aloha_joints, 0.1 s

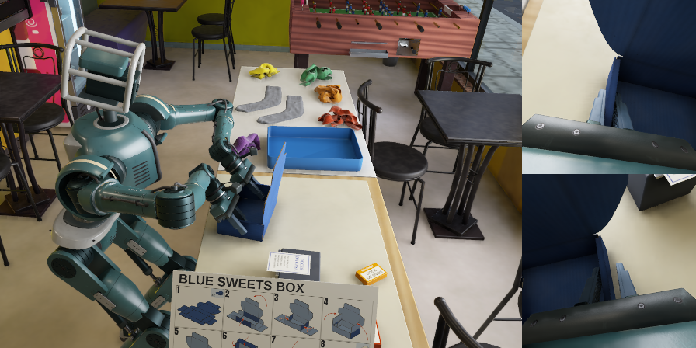R joints 106 25 -110 126 -124 83 -69, 442 -72 60, 62 -6 -78, -9 -100 0, 26. L joints 75 49 -87 132 33 -80 81, 468 140 43, 71 -8 -70, -10 -100 1, 13. Torso joints 272. Base. Camera 626 -1171 964, -10 84 -54, 99 14 3
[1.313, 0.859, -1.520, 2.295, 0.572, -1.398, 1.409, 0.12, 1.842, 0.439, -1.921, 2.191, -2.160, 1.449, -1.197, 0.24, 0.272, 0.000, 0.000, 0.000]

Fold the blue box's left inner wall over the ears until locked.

[1.315, 0.861, -1.516, 2.291, 0.587, -1.396, 1.396, 0.03, 1.881, 0.480, -1.765, 2.042, -1.767, 1.378, -1.452, 0.24, 0.271, 0.000, 0.000, 0.000]
